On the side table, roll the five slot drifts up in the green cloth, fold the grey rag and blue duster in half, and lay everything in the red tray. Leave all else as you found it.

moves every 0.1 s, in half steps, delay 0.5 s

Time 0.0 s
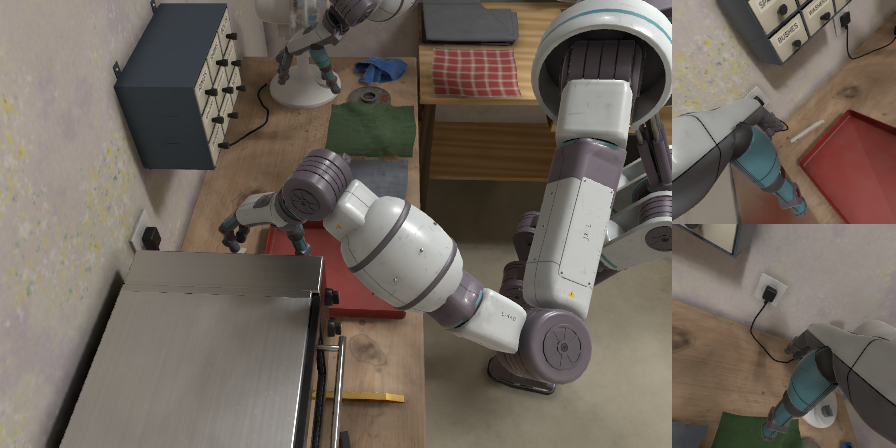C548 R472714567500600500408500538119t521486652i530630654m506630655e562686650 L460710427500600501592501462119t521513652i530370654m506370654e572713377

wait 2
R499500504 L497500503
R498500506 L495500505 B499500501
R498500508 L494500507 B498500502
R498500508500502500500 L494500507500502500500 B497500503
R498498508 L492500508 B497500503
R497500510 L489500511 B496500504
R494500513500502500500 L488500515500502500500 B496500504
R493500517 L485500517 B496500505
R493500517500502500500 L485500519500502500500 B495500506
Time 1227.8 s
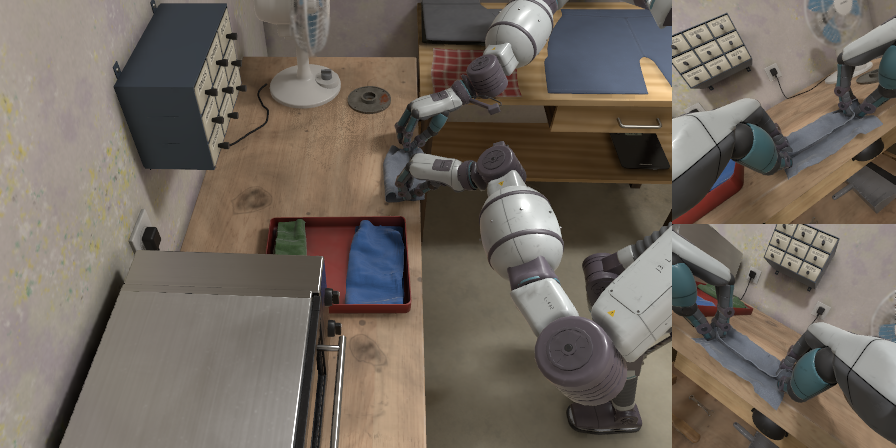C548 R536752549460590481410458488000t521553651i530568654m506565652e653684648 L533751509464590525587542474000t522451654i529434655m506440654e586716371

R502504499 L504504501
R504504499 L506504500
R504504499 L508502500
R504504499 L508502500
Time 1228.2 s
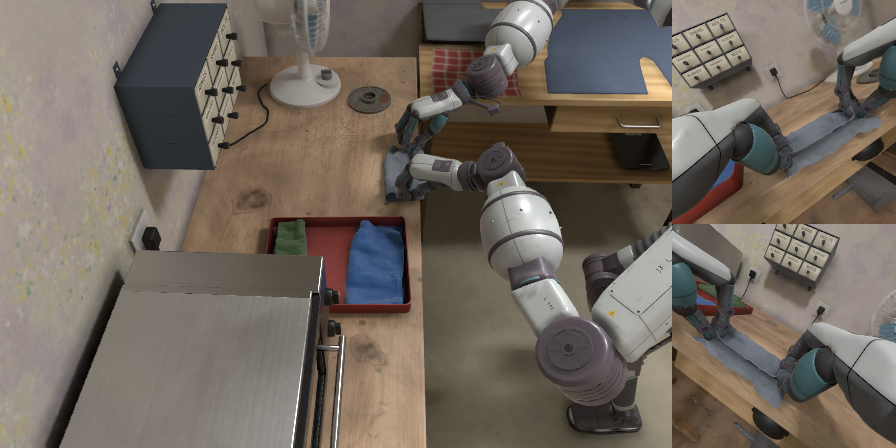C548 R536752549460590481410458488000t521553651i530568654m506565652e653685648 L533751509464590525587542474000t522451654i529434655m506440654e587716371

R504504501 L508502500
R504504501 L506502500
R506504502 L506502500
R506504500 L508502500
L508502500
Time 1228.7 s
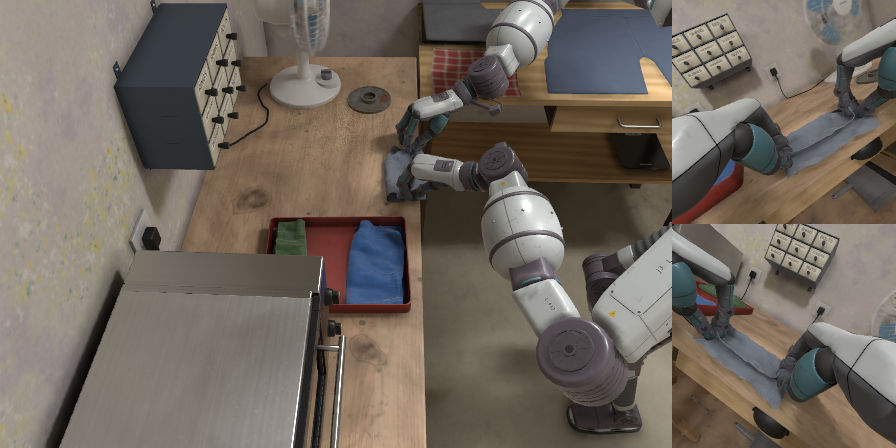C548 R536752549460590481410457488000t521553651i530568654m506565652e654685648 L534751509464590525587542474000t522451654i529434655m506440654e587717371

R504502501 L506502500
hold
hold
hold
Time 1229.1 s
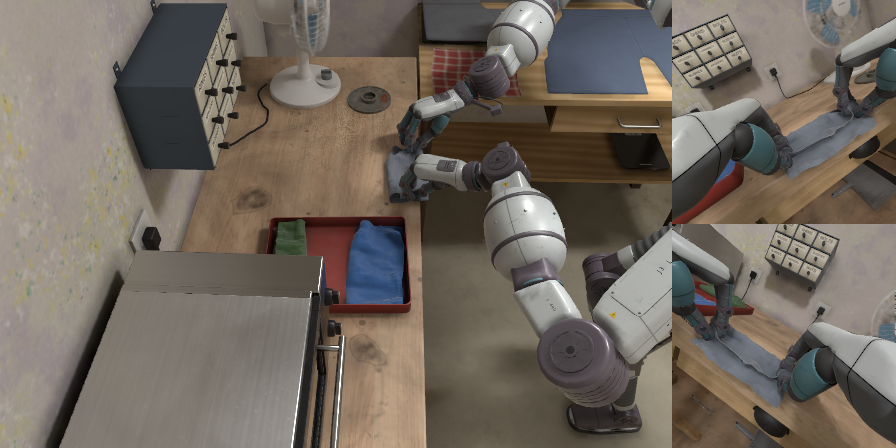C548 R537752549460590481410457488000t521553651i530568654m506565652e655685648 L535751508464590525587542474000t522451654i529434655m506440654e587717370

hold
R500498500 L500498500
R500494500 L502494501501500502500
R504494499498500508500 L506494500504500509500
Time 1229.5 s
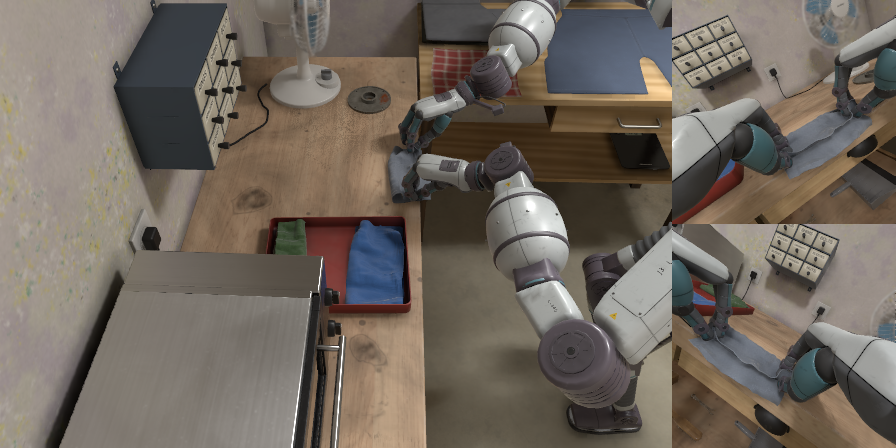C548 R538752549460590481410458488000t521553651i530568654m506565652e655685648 L536751508464590525587542474000t522451654i529434655m506440654e588717370

R511498499498500516500 L513498499504500516500
R515502500497500520500 L517502498505502520500
R515502500496500522500 L515500498506502522500
R513502499496500522500 L513504497506500522500e523520492
R513504497496500522500 L513504499505500520500
R513504499496500522500 L513504499505500520500
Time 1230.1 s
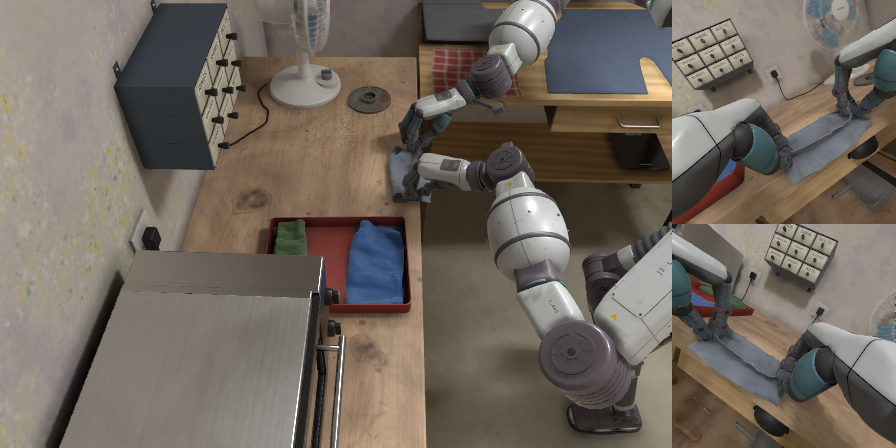C548 R538752549457588481412455489000t521553651i530568654m506565652e657685648 L537751508461588527585546475000t522451654i529434655m506440654e590719369

R513502499496500522500 L513504499507500521500
R513502499497500520500 L515506498507500521500
R511502499497500520500 L515504498505500520500
R507504498 L508502500503500513500
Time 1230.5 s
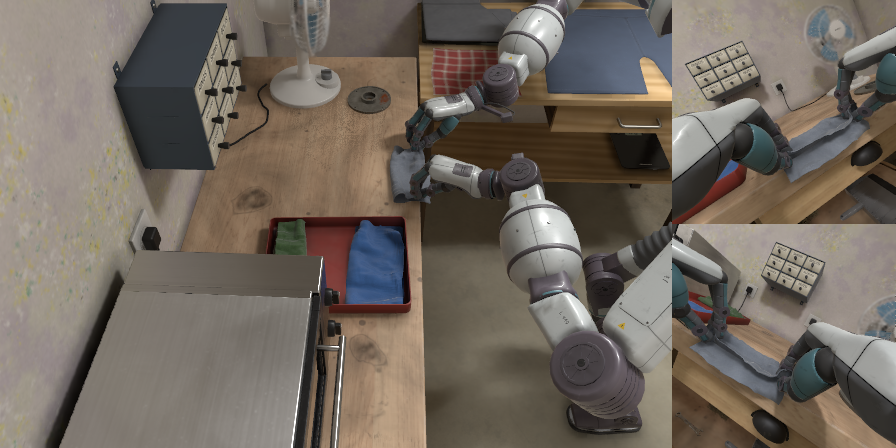C548 R541751549444580479420441490000t521553651i530568654m506565652e663689648 L540750508448580530577559476000t521451654i529434655m506440654e595724368

hold
R498500501499500502500
hold
hold
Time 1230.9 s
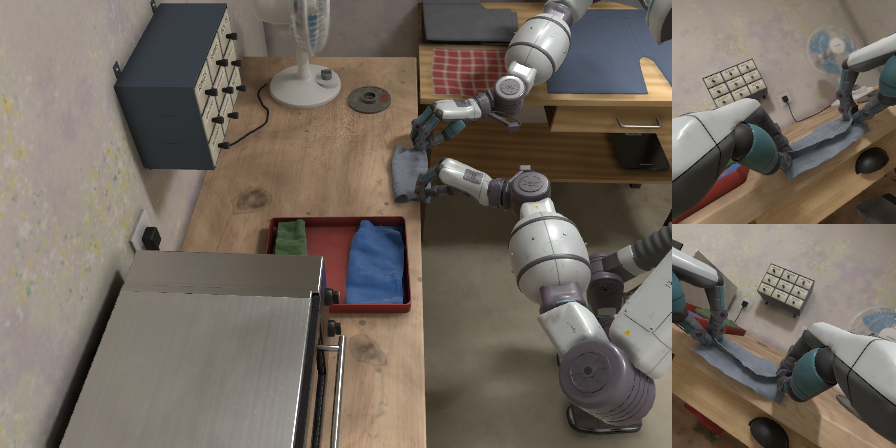C548 R543751549433571477429430492000t521553651i530568654m506565652e667693648 L542750508437570534568571479000t521451654i529434655m506440654e600729366

L502498501t502476491i500516494
L502496501t501488495i500505497m499496499
Lt500512499i500485500m499479501
L498498499t500526500i499471499m499466501
